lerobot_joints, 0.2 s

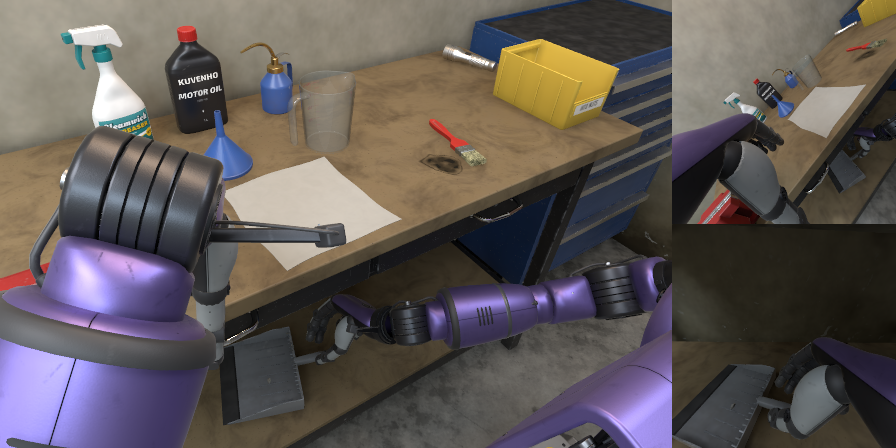R joints 50 -3 -73 68 -8 -56 111, 807 235 106, 18 51 -84, 95 -32 1, 46, tips 26 46 218, 41 118 219, 11 118 219, -18 70 116, -38 68 104. L joints 29 74 27 134 86 -94 22, 568 544 746, 14 3 -99, -95 28 -13, 168, tips 26 19 216, 37 -182 218, 7 -183 219, -22 -184 213, -49 -181 180. Torso joints 223. Camera 105 634 1221, 65 -41 -64, -53 -85 1
{"right_j1.pos": 49.7, "right_j2.pos": -2.7, "right_j3.pos": -73.1, "right_j4.pos": 68.1, "right_j5.pos": -8.1, "right_j6.pos": -55.8, "right_j7.pos": 110.6, "right_grip.pos": 27, "right_thumb_x.pos": 25.9, "right_thumb_y.pos": 46.0, "right_thumb_z.pos": 217.9, "right_index_x.pos": 41.5, "right_index_y.pos": 117.7, "right_index_z.pos": 219.0, "right_middle_x.pos": 10.6, "right_middle_y.pos": 118.3, "right_middle_z.pos": 218.8, "right_ring_x.pos": -17.6, "right_ring_y.pos": 70.2, "right_ring_z.pos": 115.7, "right_little_x.pos": -37.6, "right_little_y.pos": 68.5, "right_little_z.pos": 104.4, "left_j1.pos": 29.3, "left_j2.pos": 74.2, "left_j3.pos": 27.4, "left_j4.pos": 133.8, "left_j5.pos": 86.0, "left_j6.pos": -94.1, "left_j7.pos": 22.3, "left_grip.pos": 100, "left_thumb_x.pos": 26.3, "left_thumb_y.pos": 18.5, "left_thumb_z.pos": 216.2, "left_index_x.pos": 36.8, "left_index_y.pos": -182.4, "left_index_z.pos": 218.3, "left_middle_x.pos": 7.0, "left_middle_y.pos": -183.0, "left_middle_z.pos": 219.2, "left_ring_x.pos": -21.9, "left_ring_y.pos": -184.0, "left_ring_z.pos": 212.8, "left_little_x.pos": -49.0, "left_little_y.pos": -180.8, "left_little_z.pos": 180.0, "t1.pos": 223.3}

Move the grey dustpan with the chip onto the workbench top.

{"right_j1.pos": 52.0, "right_j2.pos": -3.8, "right_j3.pos": -77.3, "right_j4.pos": 63.5, "right_j5.pos": -7.0, "right_j6.pos": -53.3, "right_j7.pos": 114.9, "right_grip.pos": 27, "right_thumb_x.pos": 25.8, "right_thumb_y.pos": 45.7, "right_thumb_z.pos": 217.3, "right_index_x.pos": 41.5, "right_index_y.pos": 117.8, "right_index_z.pos": 219.1, "right_middle_x.pos": 10.6, "right_middle_y.pos": 118.4, "right_middle_z.pos": 218.9, "right_ring_x.pos": -17.8, "right_ring_y.pos": 70.2, "right_ring_z.pos": 115.9, "right_little_x.pos": -37.2, "right_little_y.pos": 68.2, "right_little_z.pos": 104.9, "left_j1.pos": 29.2, "left_j2.pos": 74.2, "left_j3.pos": 27.4, "left_j4.pos": 133.8, "left_j5.pos": 85.9, "left_j6.pos": -94.1, "left_j7.pos": 22.3, "left_grip.pos": 100, "left_thumb_x.pos": 26.3, "left_thumb_y.pos": 18.5, "left_thumb_z.pos": 216.2, "left_index_x.pos": 36.8, "left_index_y.pos": -182.4, "left_index_z.pos": 218.3, "left_middle_x.pos": 7.0, "left_middle_y.pos": -183.0, "left_middle_z.pos": 219.2, "left_ring_x.pos": -21.9, "left_ring_y.pos": -184.0, "left_ring_z.pos": 212.8, "left_little_x.pos": -49.0, "left_little_y.pos": -180.8, "left_little_z.pos": 180.0, "t1.pos": 223.6}
